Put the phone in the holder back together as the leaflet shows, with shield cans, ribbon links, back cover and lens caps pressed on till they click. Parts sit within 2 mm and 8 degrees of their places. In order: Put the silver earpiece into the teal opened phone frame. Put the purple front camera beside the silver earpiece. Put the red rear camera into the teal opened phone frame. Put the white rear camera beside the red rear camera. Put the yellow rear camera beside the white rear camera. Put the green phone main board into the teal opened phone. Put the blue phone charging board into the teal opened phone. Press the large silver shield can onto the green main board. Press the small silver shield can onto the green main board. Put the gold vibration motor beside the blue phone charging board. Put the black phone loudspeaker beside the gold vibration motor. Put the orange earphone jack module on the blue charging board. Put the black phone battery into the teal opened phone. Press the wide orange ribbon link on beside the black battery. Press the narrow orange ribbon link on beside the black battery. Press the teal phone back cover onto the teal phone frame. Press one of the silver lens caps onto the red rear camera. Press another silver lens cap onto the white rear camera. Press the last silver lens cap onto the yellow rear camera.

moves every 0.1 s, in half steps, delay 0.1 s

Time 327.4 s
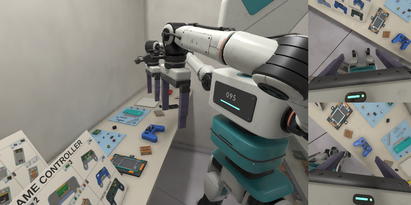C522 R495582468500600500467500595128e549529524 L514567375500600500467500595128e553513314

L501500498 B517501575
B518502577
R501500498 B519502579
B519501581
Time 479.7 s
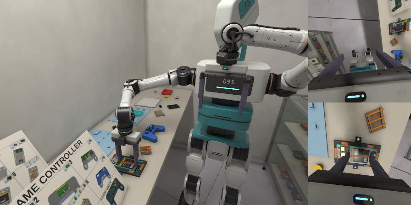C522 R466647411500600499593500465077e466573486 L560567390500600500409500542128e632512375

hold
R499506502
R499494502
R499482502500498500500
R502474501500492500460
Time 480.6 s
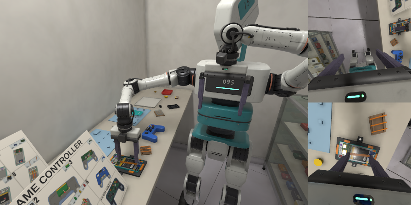C522 R466642411500600500598500480077e466572486 L559567390500600500409500542128e632513375

R500500500500430500466
R500498500500426500500
R500498500500426500500
R500498500500424500500
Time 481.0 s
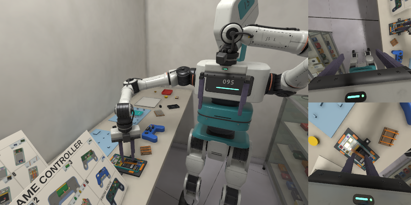C522 R466642411500600500595500532029e466572486 L559567390500600500409500542128e632513375

R500498500500424500500
R500500500500426500500
R500500500500432500500
R500498500500442500500
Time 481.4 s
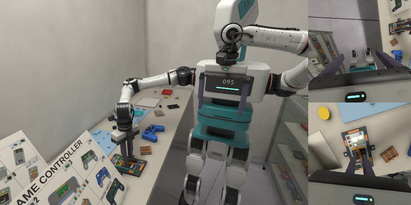C522 R466642411500600500562500579022e466571486 L559567390500600500409500542128e632513375

R500498500500452500500
R500500500500462500500
R500500500500476500500
R500500500500486500500e498490499
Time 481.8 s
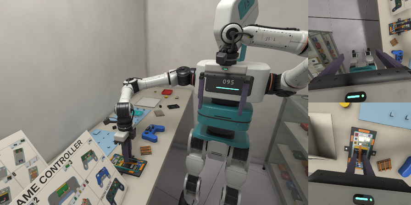C522 R466641411500600500528500596022e466571486 L559567390500600500409500542128e632513375

hold
R500500500500498500500
R500500500
hold
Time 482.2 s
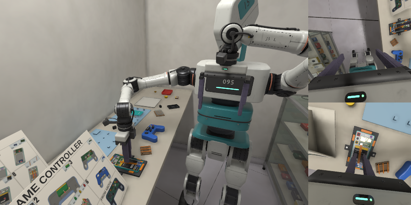C522 R466641411500600500521500598022e466570486 L559567390500600500409500542128e632513375

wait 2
R500512500
R500524500
R502526501
R502522501
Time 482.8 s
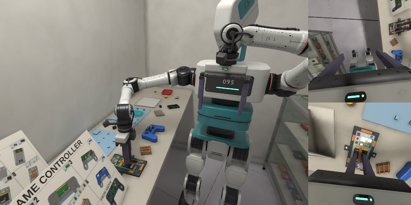C522 R466644411500600500521500598022e466571486 L559567390500600500409500542128e632513375

R500512500
hold
hold
R499500502500500500486
hold
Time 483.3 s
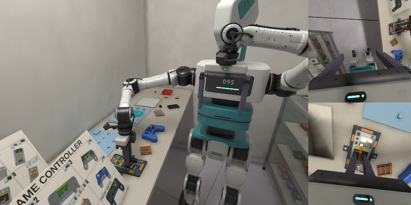C522 R466647411500600500521500598022e466571486 L559567390500600500409500542128e632513375

hold
hold
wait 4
R500498500
R501494498
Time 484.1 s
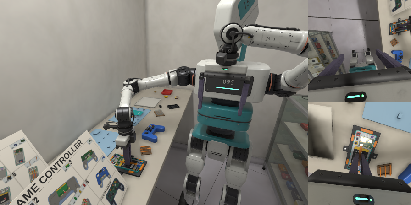C522 R466647411500600500521500598009e466571486 L559567390500600500409500542128e632513375

hold
hold
R500500500
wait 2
R500500500500504500500
R500500500502510501500
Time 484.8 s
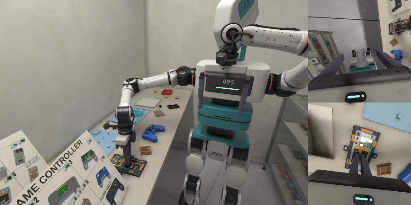C522 R466646411500600500521500598009e466571486 L559567390500600500409500542128e632513375

R499500502502514501500
R500500500500516500500
R500502500500512500500
R500504500500506500500
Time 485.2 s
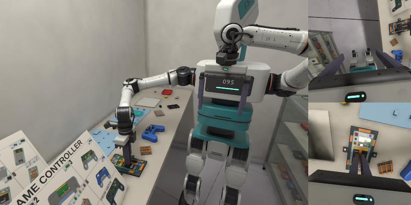C522 R466646411500600500531500595009e466571486 L559567390500600500409500542128e632513375

hold
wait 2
R500500500500500500504
hold
R500498500
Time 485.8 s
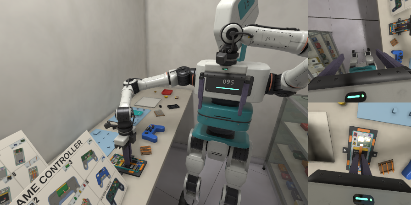C522 R466647411500600500533500594009e466572486 L559567390500600500409500542128e632513375

R500492500
R500490500500500500487
hold
hold
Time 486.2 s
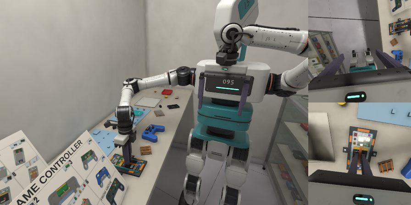C522 R466645411500600500533500594013e466571486 L559567390500600500409500542128e632513375

hold
hold
hold
R501504498
R501510498
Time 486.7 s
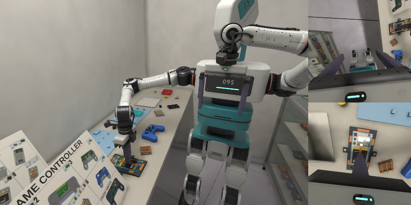C522 R466645411500600500533500594000e466571486 L559567390500600500409500542128e632513375

R500516500
R500518500
R499518502
R499518502
